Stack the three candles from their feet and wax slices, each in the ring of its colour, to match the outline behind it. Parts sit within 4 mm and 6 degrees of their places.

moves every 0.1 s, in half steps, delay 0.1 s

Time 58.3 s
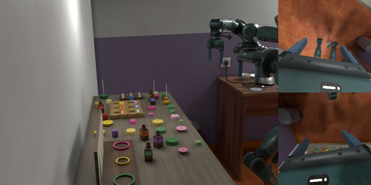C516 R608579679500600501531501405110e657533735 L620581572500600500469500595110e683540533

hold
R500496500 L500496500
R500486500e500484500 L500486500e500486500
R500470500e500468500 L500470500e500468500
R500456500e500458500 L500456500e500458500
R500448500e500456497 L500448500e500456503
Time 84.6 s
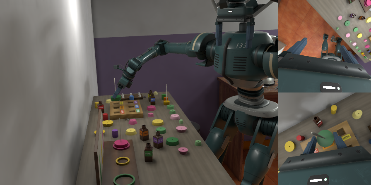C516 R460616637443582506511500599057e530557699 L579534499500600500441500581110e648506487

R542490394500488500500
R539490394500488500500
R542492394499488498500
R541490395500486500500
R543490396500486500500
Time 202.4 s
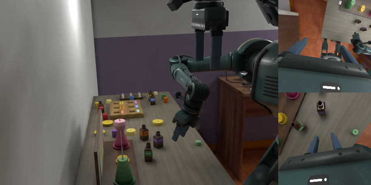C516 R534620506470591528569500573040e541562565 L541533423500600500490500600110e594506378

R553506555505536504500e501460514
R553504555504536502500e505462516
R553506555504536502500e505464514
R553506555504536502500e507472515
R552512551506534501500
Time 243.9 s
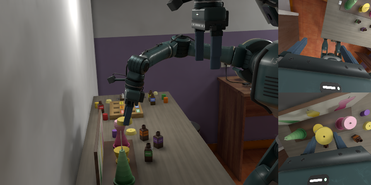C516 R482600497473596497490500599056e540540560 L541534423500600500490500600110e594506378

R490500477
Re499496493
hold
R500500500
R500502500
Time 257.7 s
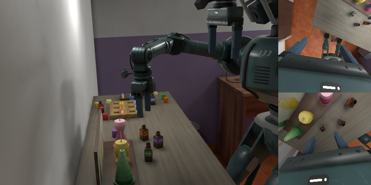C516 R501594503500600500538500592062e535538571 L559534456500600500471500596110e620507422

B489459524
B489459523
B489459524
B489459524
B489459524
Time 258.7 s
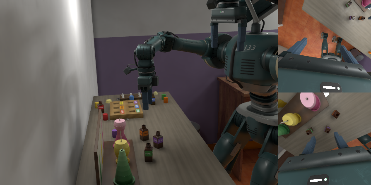C516 R505594525500600500521500598062e526538597 L571534488500600500455500589110e637507466

B490465521
B490466520
B491467519
B492469518
B492471517
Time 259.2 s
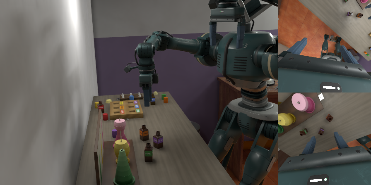C516 R506594534500600500514500599062e521538608 L574534503500600500448500585110e641507485

B492473516
B493475515
B494477513
B494479512
B495481511
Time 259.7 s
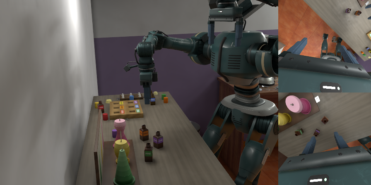C516 R505594541500600500508500600062e516538616 L575534514500600500443500582110e644507501

B495484510
B496486508
B497489506
B498492505
B498494504
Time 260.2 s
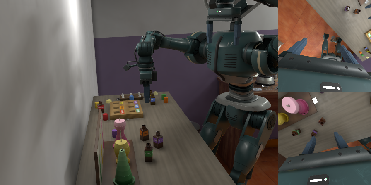C516 R505594546500600500504500600062e514538621 L576534521500600500440500580110e645507509

hold
hold
hold
hold
hold
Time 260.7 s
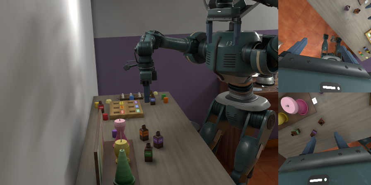C516 R505594546500600500504500600062e513538621 L576534522500600500440500580110e645507511

hold
R494504515500502500491
R486508534
R472514559500504500500
R464520578500506500500
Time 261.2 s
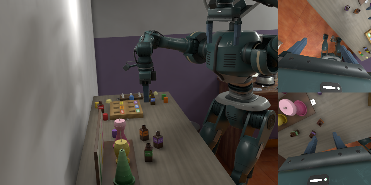C516 R504595550500600500505500600053e511538625 L576534522500600500440500580110e645507511

R460524589500508500500e462502588
R458524596500508500500e467500588
R458522596502508499500e474504591
R458522596502506499500e480508589
R458524596500506500500e486508589
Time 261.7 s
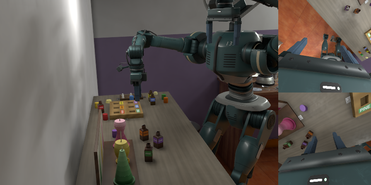C516 R493601573500600500511500599053e502539648 L576534522500600500440500580110e645507511

R458524596500508500500e490512586
R458524596502508499500e496512584
R458526596502508499500
R458524596501508502500
R458524596500506500500
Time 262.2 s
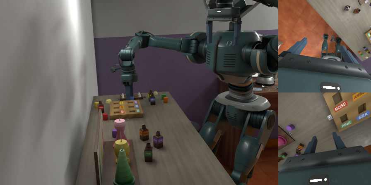C516 R482607599500600500518500598053e500542671 L576534522500600500440500580110e645506511

R456524597500506500500
R458524596500508500500e517512568
R458524596501508502500e519508561
R458524596500508500500
R458524596500508500500
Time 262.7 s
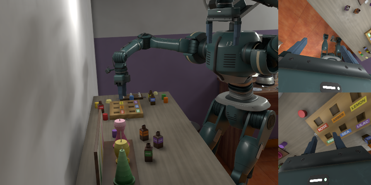C516 R471614624500600500525500597053e504546691 L576534522500600500440500580110e645507511

R458524596500506500500
R458524596501506502500
R458524596501508502500
R458524596502508499500e518508529
R458524596500508500500e517502525
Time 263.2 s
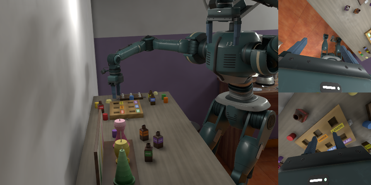C516 R459620650500600500531500595053e510551704 L576534522500600500440500580110e645507511

R458524596500508500500
R458522596500508500500
R460522592500506500500
R462520585501506502500
R470516566501506502500
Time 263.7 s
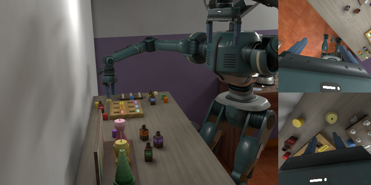C516 R448626676501600500537500593053e513553709 L576534522500600500440500580110e645507511

R480512543
R490506520
hold
hold
hold
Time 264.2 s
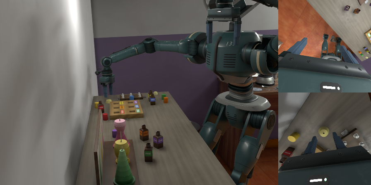C516 R443629686500600500540500592053e513554708 L576534522500600500440500580110e645507511

R500500500
R500502500500500500497
R498518497500502500496
R496534495
R498542497500500500497
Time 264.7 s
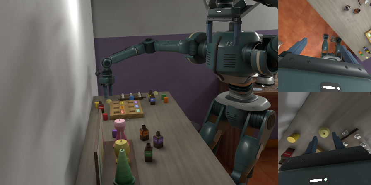C516 R443632686500600500540500592049e512555708 L576534522500600500440500580110e645507511

R499538498
R500526500500500500497
R500512500
hold
hold
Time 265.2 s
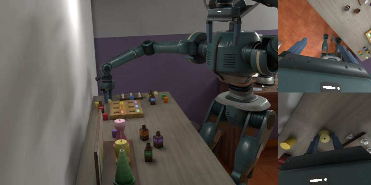C516 R443639685500600500540500592043e511557705 L576534522500600500440500580110e645507511

R500500500501500502497
R500500500501500502496
hold
hold
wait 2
R500482500
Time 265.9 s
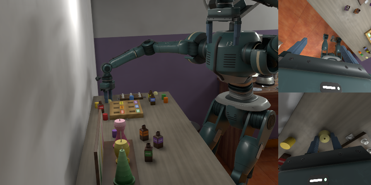C516 R443639685500600500540500592039e511557705 L576534522500600500440500580110e645507511

R502462496
R507444477499500498500
R513436452e504478505
R519444427e500478497
R526458406e493482488
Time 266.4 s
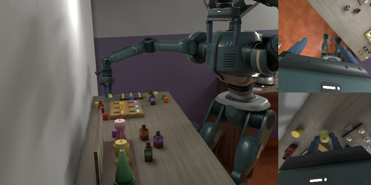C516 R445626678500600500540500592039e512554707 L576533522500600500440500580110e645506511

R529466397e486488478
R529468397500498500500e484486472
R531470396500498500500e480482465
R531470396
R529468394
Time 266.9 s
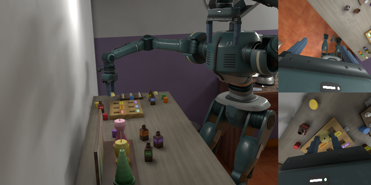C516 R453617651500600500540500592039e509550702 L576534522500600500440500580110e645507511

R528470395
R529470397
R529470397
R529470397e482476431
R529470397
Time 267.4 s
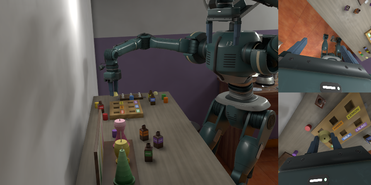C516 R460609623500600500540500592039e503546687 L576534522500600500440500580110e645507511

R529468397500498500500
R529470397
R529468397
R530470398e502480410
R529470400
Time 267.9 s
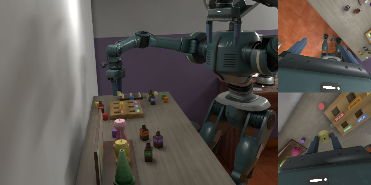C516 R468601595500600500539500592039e500541666 L576534522500600500440500580110e645507511

R526472406
R521478426
R513486452
R507492477
R502498493
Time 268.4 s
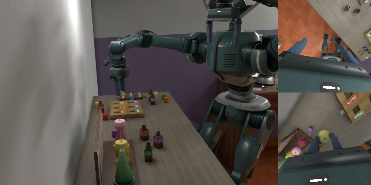C516 R474595576500600500539500592039e502538646 L576534522500600500440500580110e645507511

hold
hold
B501501500
B502504499
B503508497
B505512496
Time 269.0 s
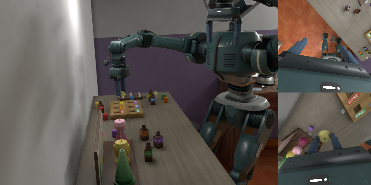C516 R474595575500600500539500592039e503538645 L576534521500600500440500580110e645507510

B508515495
B510519493
B511523492
B512526491
B514529490
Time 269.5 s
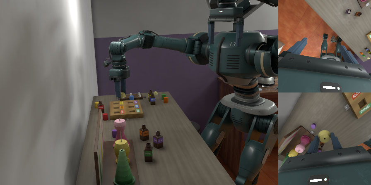C516 R475595568500600500541500591039e505538638 L575534511500600500442500581110e644507500

B515531489
B516533489
B517536488
R500500500 B518537487
B519538487
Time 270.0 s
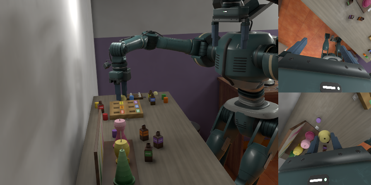C516 R476595555500600500545500589039e509538624 L574533494500600500445500584110e643507481

B519539487
B519539487
B518538487
B518537487
B518537487
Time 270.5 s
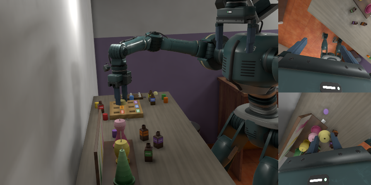C516 R477595539500600500549500587039e513538607 L572534474500600500450500586110e640507457

B518536488
B516534489
B515531489
B514528490
B512525491
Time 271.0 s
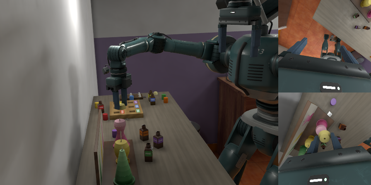C516 R477595526500600500553500585039e516538591 L569534456500600500453500588110e636507436

B510522492
B509519493
B508516495
B506512497
B503507498
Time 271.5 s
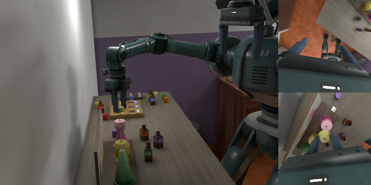C516 R477595518500600500555500583039e518538582 L567534446500600500456500590110e633507423

B501503499
hold
hold
hold
hold
R502504486
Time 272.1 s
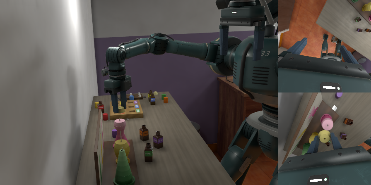C516 R477595517500600500555500583039e518538580 L567534445500600500456500590110e633507421

R503510468
R505518441
R504520421
R506520410
R506516412
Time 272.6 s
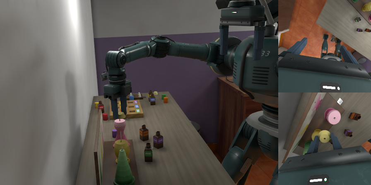C516 R478598506500600500555500583039e519541568 L567534445500600500456500590110e633507421

R505512431
R503506455
R501502479
hold
hold
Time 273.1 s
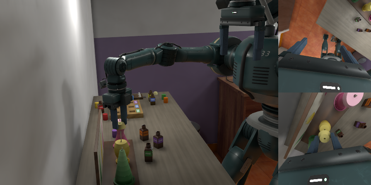C516 R479601490500600500555500583039e525546549 L567534445500600500456500590110e633507421

hold
R498512501
R497528502
R497546502
R498554501e498520501
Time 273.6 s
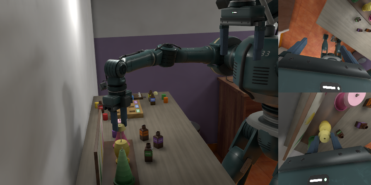C516 R479603490500600500555500583039e525548550 L567534445500600500456500590110e633507421

R500550500
R500538500
R500524500
R500510500500500500512
hold
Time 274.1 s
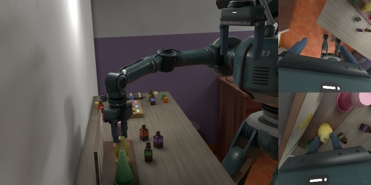C516 R478614490500600500555500583039e524552550 L567534445500600500456500590110e633507421

hold
hold
hold
hold
R506484495
R517464492
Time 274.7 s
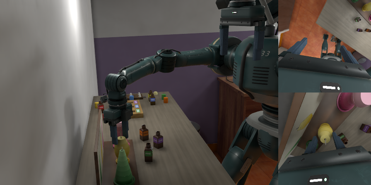C516 R479615490500600500555500583051e524553549 L567534445500600500456500590110e633507421

R527444499
R532438516501502502500
R528456549502504503500e477450578
R525478582502506503500
R519496604505508504500
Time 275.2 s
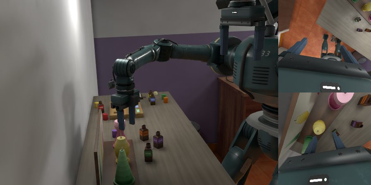C516 R486602496498600501557500582051e521543560 L567534445500600500456500590110e633506421

R516504612505508504490
R515508615505506504500e497484614
R514510616504506505500e504486610
R515508615504508505500
R516508616505508504500
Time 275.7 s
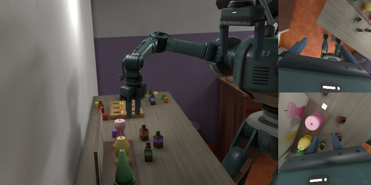C516 R490603526493600504562501578041e519537591 L567534445500600500456500590110e633507421

R515508615505506504500
R515508615505508504500
R515508615505508504500e539506596
R515506615506506505500
R515506615506506505500
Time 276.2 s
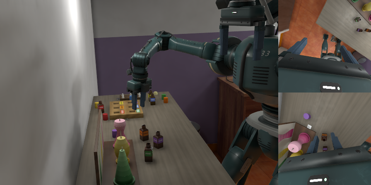C516 R494605556489599509567501574041e526539618 L567534445500600500456500590110e633506421

R515508615505508504500
R516508612505508504500
R517508613505506504500
R517506613505506504500
R515508615507508502500
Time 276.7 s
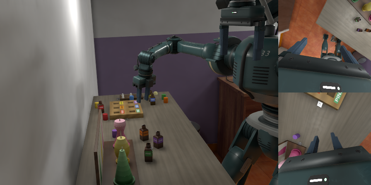C516 R499607587486598514572501570041e543547642 L567534445500600500456500590110e633506421

R516508612508508504500
R516506612506508505500e584552544
R515506615505506504500e588558538
R517508613505506504500
R517508613505508504500
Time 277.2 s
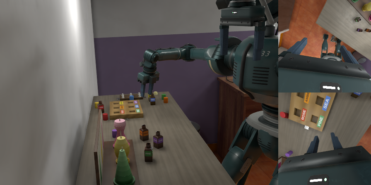C516 R503609618483597520576500565041e566561656 L567534445500600500456500590110e633507421

R516506612506508505500
R515506615506508505500e569534507
R515506615505506504500e564530504
R515506615505506504500e557522502
R515506615506508505500e548514501
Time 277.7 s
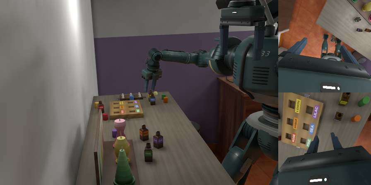C516 R507610648481595525580500559041e586571659 L567534445500600500456500590110e633507421

R516506612506508505500e543508500
R517508613508508504500e534506499
R516506612508508504500e526506498
R515506615506508505500e519506498
R515506615505506504500e512502499
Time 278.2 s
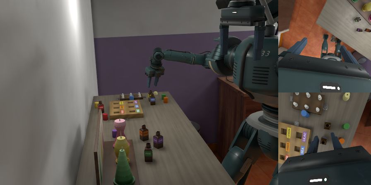C516 R511612679480592532585500553041e597574659 L567534445500600500456500590110e633506421

R516506612505506504500e504502499
R516506612506508505500
R516506612508508504500
R513510611508506504500
R511518605506506505500e473498501
